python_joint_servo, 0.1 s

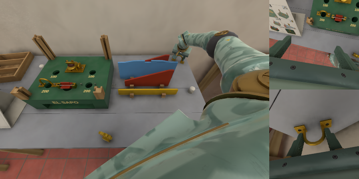R joints 72 58 -102 36 -106 53 -142, 475 -709 33, 17 -37 -91, 91 43 0, 52. L joints 105 46 -67 108 133 -131 -109, 484 221 432, 44 -2 -90, -54 -80 -25, 110. Torso joints 407. Base. Head -34 54. Camera 104 -41 571, 48 -33 -81, -57 -82 0
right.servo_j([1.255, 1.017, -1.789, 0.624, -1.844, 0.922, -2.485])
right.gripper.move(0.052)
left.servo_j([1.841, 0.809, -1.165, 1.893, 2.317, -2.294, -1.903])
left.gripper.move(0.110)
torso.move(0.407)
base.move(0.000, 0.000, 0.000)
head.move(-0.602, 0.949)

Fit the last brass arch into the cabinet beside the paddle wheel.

right.servo_j([1.313, 1.069, -1.813, 0.717, -1.898, 0.959, -2.447])
right.gripper.move(0.042)
left.servo_j([1.842, 0.811, -1.165, 1.895, 2.318, -2.294, -1.902])
head.move(-0.601, 0.949)
